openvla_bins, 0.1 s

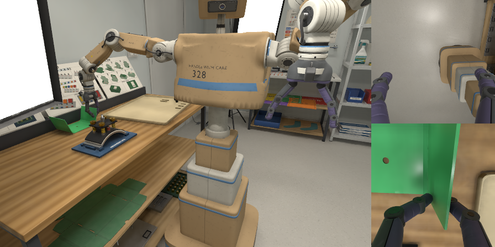R -554 -53 1290, 2 92 38, 45 -35 82, 2, tips 0 -8 146, 0 10 147. L 294 -13 548, 2 92 38, -90 -15 41, 126, tips 0 75 146, 0 -74 147. Base. Camera 485, -2 -93 -38

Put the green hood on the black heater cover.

126 120 126 128 128 128 0 128 134 125 128 118 122 128 128 128 128 128 128 255 128 128 128 128 128 128 128 128 128
